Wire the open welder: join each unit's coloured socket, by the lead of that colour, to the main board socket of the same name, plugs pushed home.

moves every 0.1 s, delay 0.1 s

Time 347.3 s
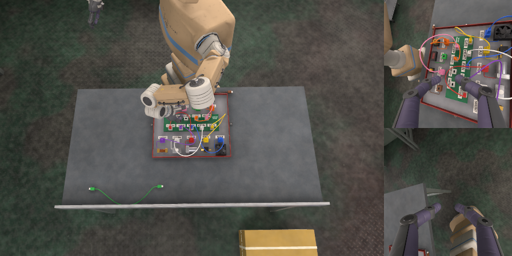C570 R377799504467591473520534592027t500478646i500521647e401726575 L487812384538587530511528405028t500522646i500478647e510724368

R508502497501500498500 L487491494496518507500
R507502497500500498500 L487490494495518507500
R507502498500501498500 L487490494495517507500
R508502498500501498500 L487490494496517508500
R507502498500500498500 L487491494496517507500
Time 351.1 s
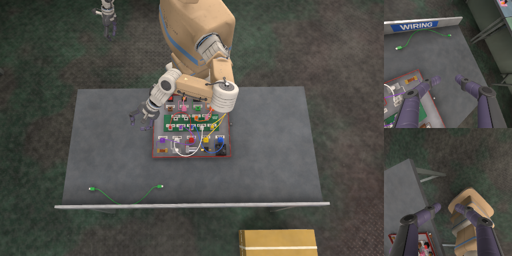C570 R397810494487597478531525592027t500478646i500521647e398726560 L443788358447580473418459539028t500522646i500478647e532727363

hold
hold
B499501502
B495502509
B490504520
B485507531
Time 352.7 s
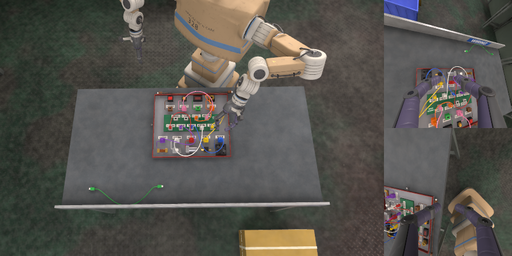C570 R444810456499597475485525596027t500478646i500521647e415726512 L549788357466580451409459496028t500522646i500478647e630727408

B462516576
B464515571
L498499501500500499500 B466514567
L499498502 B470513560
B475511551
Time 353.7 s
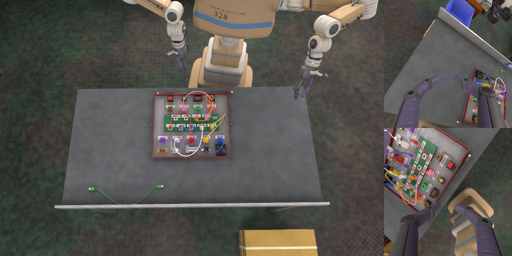C570 R492810444509597476449525582027t500478646i500521647e441727487 L627788394488580442418459461028t500522646i500478647e679726466

hold
hold
hold
hold
hold
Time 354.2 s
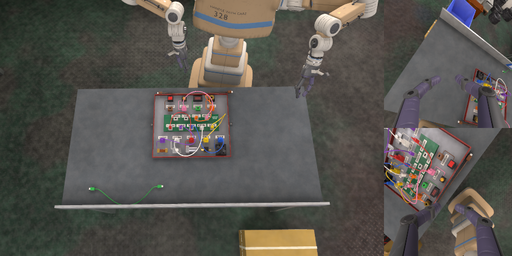C570 R492810444509597476449525582027t500478646i500521647e441726487 L627788394488581442418459461028t500522646i500478647e679726466

hold
R511505501502501498500
R525511501505502496500
R537517499508504495500
R544521498510505494500
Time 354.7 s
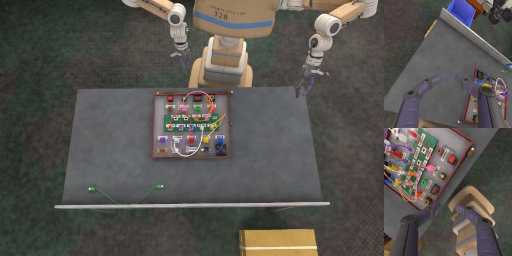C570 R499814444512597481451523584027t500478646i500521647e447729479 L627788394488581442418459461028t500522646i500478647e679726466

R547522497510505493500
R546523495509506492500
R546523493508507492500e529521475
R546523492508507492500
R545523490508507492500
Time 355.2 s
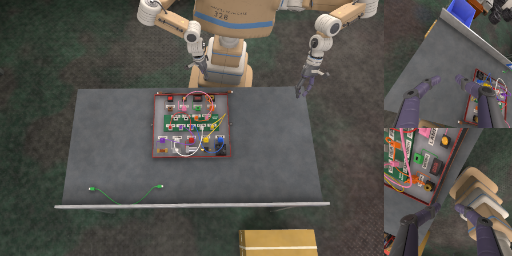C570 R524827441523597497464512592027t500478646i500521647e464739464 L627788394488581442418459461028t500522646i500478647e679726466

R544524488507508492500
R543524488507508493500
R542524488506508493500
R535519490505507494500
R526514492503506495500
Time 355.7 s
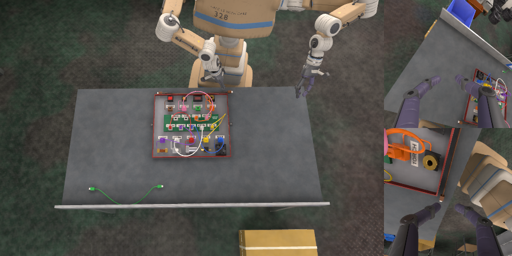C570 R548840435535593507478501597027t500478646i500521647e481754457 L627788394488581442418459461028t500522646i500478647e679726466

R513507496501503497500
hold
hold
hold
R499510501500505496500t500501500i500499500
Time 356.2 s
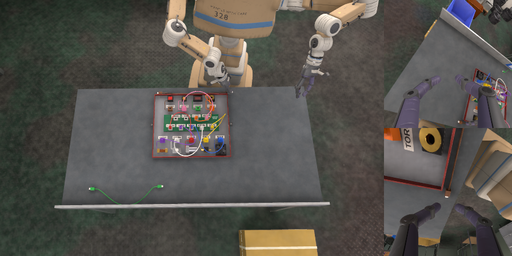C570 R554843433538592508481500598027t500478646i500521647e483757457 L627788394488581442418459461028t500522646i500478647e679726466

R499521501501508493500t500505499i500493498
R498525502501506494500t500503500i500497500
R499521501t500506498i500492497
R500515501t500500501i500501501
R500508501t500499500
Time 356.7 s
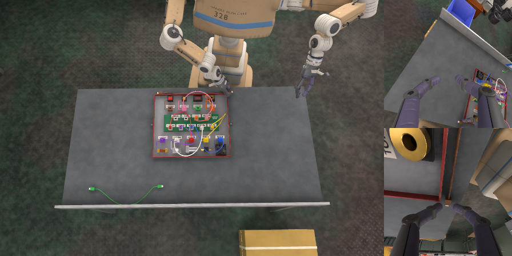C570 R554854433545589506489500599016t500483645i500516645e480767457 L627788394488581442418459461028t500522646i500478647e679726466

R499503501t500498501
hold
hold
Rt500505500i500495500
hold
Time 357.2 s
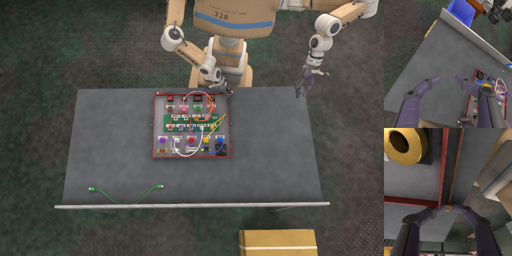C570 R554855433545589505489500599019t500482646i500518647e480768457 L627788394488581442418459461028t500522646i500478647e679726466

Rt500505500i500494500
Rt500505500i500494500
R498500503t500506500i500497500
Rt500506497i500491496
Rt500516492i500477488
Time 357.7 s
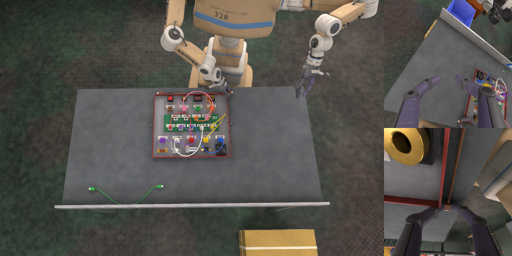C570 R554855433545589505489500599011t500485647i500513647e480768457 L627788394488581442418459461028t500522646i500478647e679726466

Rt500525485i500465477
Rt500528484i500464476
Rt500527485
hold
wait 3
R496486502500501501500
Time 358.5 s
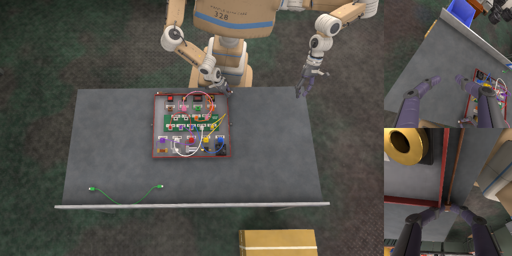C570 R554855433545589505488500599007t500487645i500511646e480768457 L627788394488581442418459461028t500522646i500478647e679726466

R493470502499501501500
R485458502498500502500e486467502
R476453502497499504500t500524487i500467480
R466454501496498506500t500526485i500464477
R460460501496498507500
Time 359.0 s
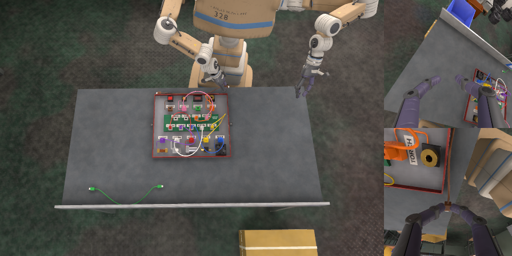C570 R544835433540592500488505599007t500487645i500511646e471751459 L627788394488581442418459461028t500522646i500478647e679726466

R456465502495499508500
R452468502495499509500t500526486
R450472501494498509500
R448475500494498509500
R446479500494498510500
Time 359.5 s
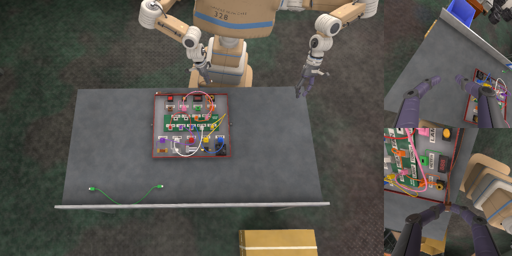C570 R518819433525596491485514598007t500487645i500511646e456737469 L627788394488581442418459461028t500522646i500478647e679726466

R446482500494498510500e480481521
R445485499493499511500e479484522
R445490498492499511500e480490521
R444494497492499511500e480495520
R444496496492499511500e479499520
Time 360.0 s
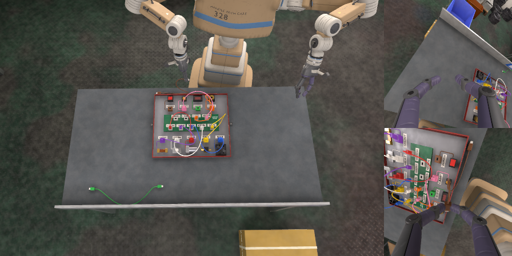C570 R491813431510597479479522595007t500487645i500511646e447730479 L627788394488581442418459461028t500522646i500478647e679726466

R444498495492499511500e481503518
R444499493492500511500e482504518
R444500491492500511500e484505516
R445499488492499511500e485507515
R447499486492499511500e488508512
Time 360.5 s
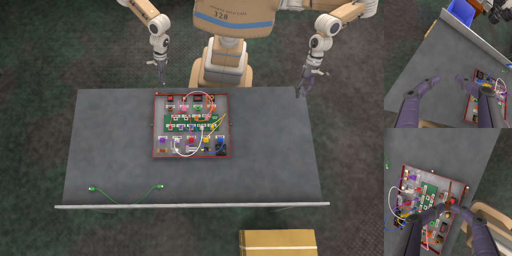C570 R458813425490593464472532590007t500487645i500511646e434732491 L627788394488581442418459461028t500522646i500478647e679726466

R447499484492499511500e489509511
R449499481492499511500e489514508
R448499479491499511500e490517505
R449500477491499511500e492516503
R451499475492499511500e495515500
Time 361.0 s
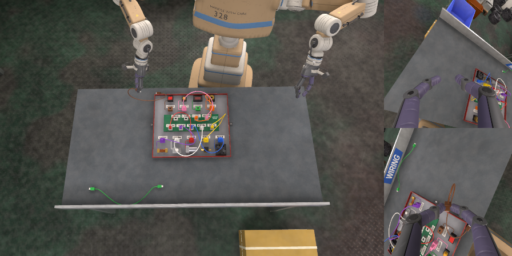C570 R433813415476585452464538585007t500487645i500511646e429738496 L627788394488581442418459461028t500522646i500478647e679726466

R453499473492499511500e497517496
R455498470491499511500e499517493
R456498468491499511500
R457498466491498512500
R458497465491498512500
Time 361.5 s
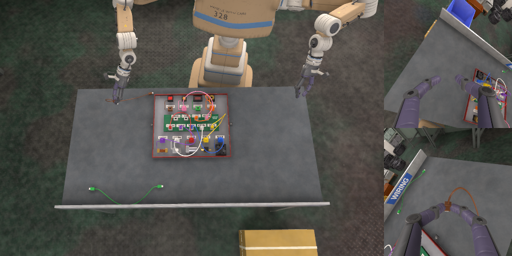C570 R404813397460569440453541578007t500487645i500511646e428747492 L627788394488581442418459461028t500522646i500478647e679726466

R459497464491498512500e511522477
R459497465490497514500
R461497468490496516500
R467496473490495517500
R479497479491493517500
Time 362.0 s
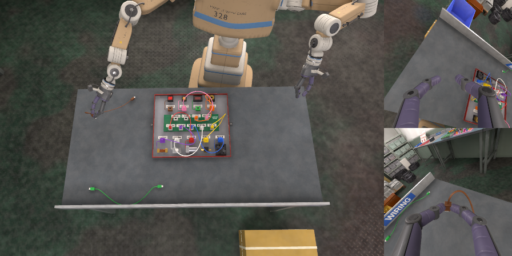C570 R382811379449547428439538569007t500487645i500511646e435760481 L627788394488581442418459461028t500522646i500478647e679726466

R500502484494490516500
R520507487497488514500e503521499
R539509492500487510500t500524487i500467480e494510507
R551508498502488507500t500525487i500466479
R557505502503490505500t500520490i500472485
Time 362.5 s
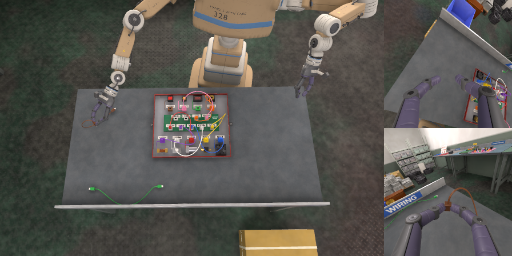C570 R393815373456534417419524554007t500487645i500511646e434765482 L627788394488581442418459461028t500522646i500478647e679726466

R558504505503491503500
R559502507503492502500t500522489i500469482
R557501509503493502500t500525486i500465478
R556500510503493501500t500526486i500464477
R556499510503494501500
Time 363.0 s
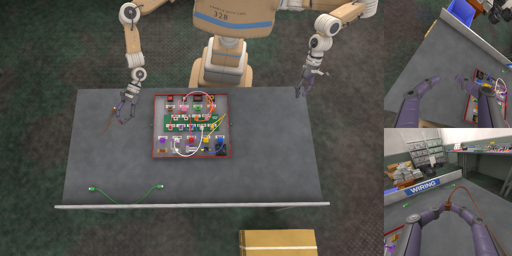C570 R424817377465537414411518543007t500487645i500511646e431760485 L627788394488581442418459461028t500522646i500478647e679726466

R558499511504494501500
R556500511504494501500
R556503512503492502500
R554506512503492502500
R555510512504491502500t500521490i500470483e513500483
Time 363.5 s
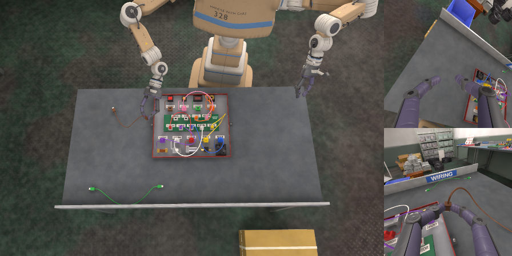C570 R454819383475542413406512532007t500487645i500511646e435759481 L627788394488581442418459461028t500522646i500478647e679726466

R553513513504490503500t500515494i500478490e515501483
R552517514504488504500t500512495i500483492
R549520514505487504500
R546523514505486504500
R544526514505485505500
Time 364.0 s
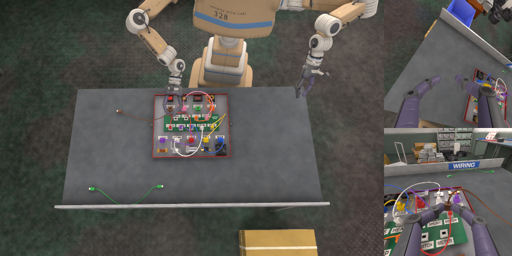C570 R482829390491548413401503512008t500487646i500512646e443761473 L627788394488581442418459461028t500522646i500478647e679726466

R535524512504487504500
R526520510503489503500
R513510506
hold
R499499501500499500500
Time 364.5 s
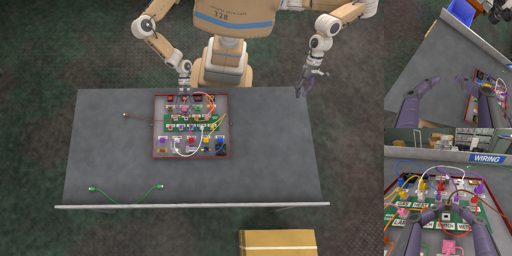C570 R494838393502551414400498497008t500487646i500512646e448763470 L627788394488581442418459461028t500522646i500478647e679726466

hold
hold
hold
R502508506497502502500
R503517510494504503500
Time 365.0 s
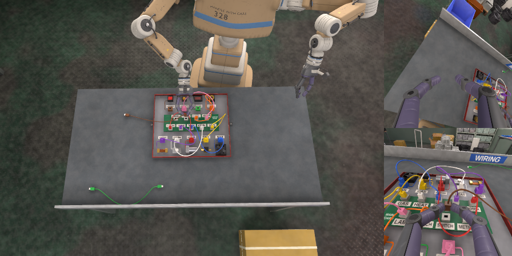C570 R494839394501550413400497497008t500487646i500512646e449764469 L627788394488581442418459461028t500522646i500478647e679726466

R502516506495503502500t500514494i500480491
R500509500t500512495i500482492
R499506498
R498505499
R499503499
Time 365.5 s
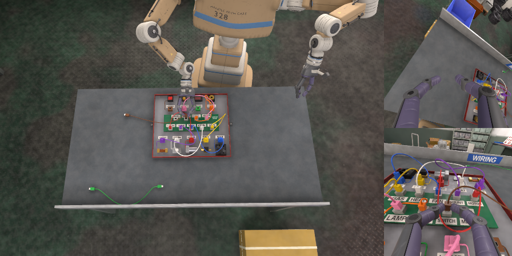C570 R494845394498546411400495500008t500487646i500512646e453769467 L627788394488581442418459461028t500522646i500478647e679726466

R499503499
R499503499
R499505501
R500506502t500515493i500478490
R499507501t500518491i500475487
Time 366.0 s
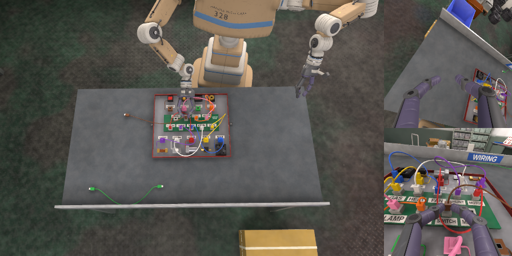C570 R494847394498546411400495500008t500487646i500512646e454770466 L627788395488581442418459461028t500522646i500478647e679726466

R499508500t500520490i500471484
R499509501t500522488i500468481
Rt500524487i500465478
R499506501501500501500t500525486i500463477
hold
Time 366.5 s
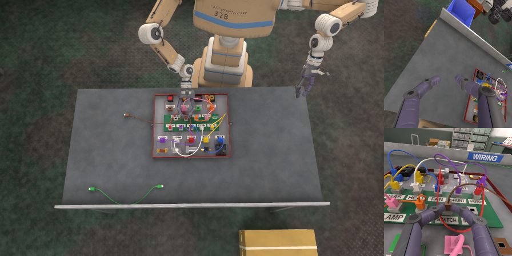C570 R494848394497545411400495500007t500488645i500511646e455771466 L627788395488581442418459461028t500522646i500478647e679726466

Ri500463476
R499505501t500519491i500471484
R499502501t500507497i500489496 L496500501501497502500
R499500501t500499500i500501500 L492502502503494504500
R499499501t500497500i500503500 L488504503504491506500
R499498501t500495500i500504500 L486505503505490507500
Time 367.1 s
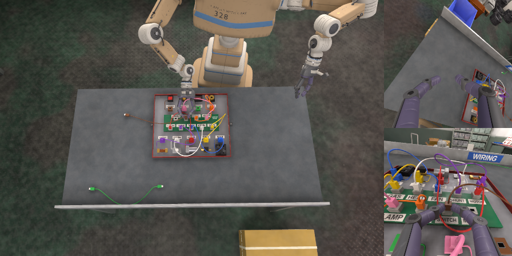C570 R495848394497546411400494500010t500486645i500513646e455771466 L625789395488582444422457455028t500522646i500478647e676725464

Rt500491500i500508500 L485506503505489507500
R500495503 L485506504505488508500
R500486510501500500500t500496501 L485505504505489508500
R500476516504500500500 L486505504505489507500
R501470519507500499500 L487504503504490506500
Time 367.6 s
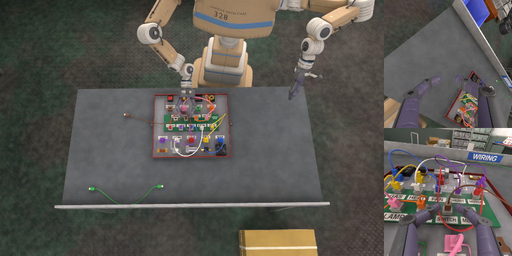C570 R494846395497547412400494500027t500477645i500521646e453769467 L618793395487585449438453438028t500522646i500478647e672724460

R501467520510500499500 L488503503503491506500
R501465520512500499500e489487506 L489503503503492506500
R500458518515500500500e505468495 L489504503504491506500
R497452516518501500500e510455494 L488505503505490507500
R488453515517506497500e503455503 L486506504505489507500
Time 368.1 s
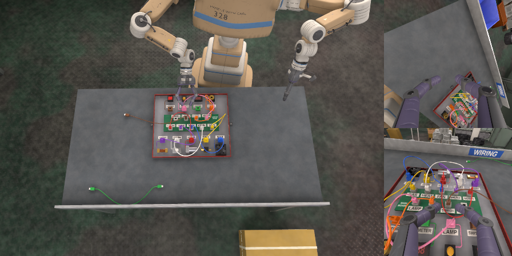C570 R495826406499565424400496498027t500478646i500522646e446755471 L611796397486587453457452423028t500522646i500478647e666724455

R479455515514511494500e495457512 L485506505505489507500
R472464515508514491500e488465519 L485505506505489507500
R468472515503516489500e482473525 L485506506505488508500
R467477514502516489500e483480526 L485507506505488507500
R467477513502517489500 L486507506505489507500
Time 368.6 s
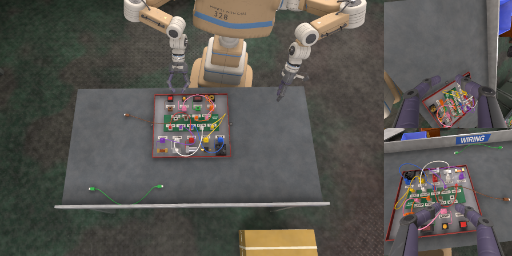C570 R482808414496576436402511519027t500478646i500522646e438738482 L603800399484589458482456412028t500522646i500478647e661725451

R470479513501516489500 L487507506505489507500
R470478513501517489500e485489527 L487509507506488507500
R470479512501516490500e488488526 L487510508506489507500
R471478512500516489500e489493525 L488511508506489507500
R472479512500516489500e489495525 L489512508506489507500
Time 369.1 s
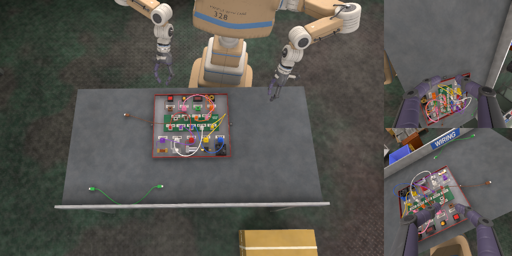C570 R466797420493579439416529547027t500478646i500522646e430734497 L596806402481591464506465407028t500522646i500478647e657728447

R472480512501516489500e491495524 L489513509506488506500
R477483510501513491500e494497518 L491511508505490505500
R483487508500510494500e496498513 L493508506504493504500
R491492505500505497500e499497506 L497503503
L500500502500499501500
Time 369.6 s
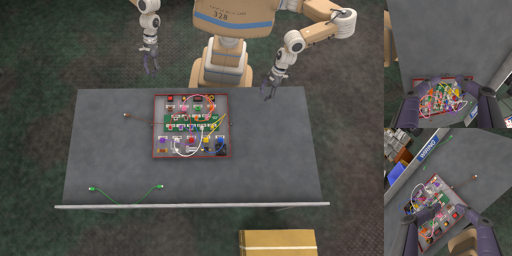C570 R453789424492580441435541564027t500478646i500522646e426732507 L591812405478593469525475407028t500522646i500478647e655731445

L501499501
hold
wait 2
R502498501 L501499501
hold
hold
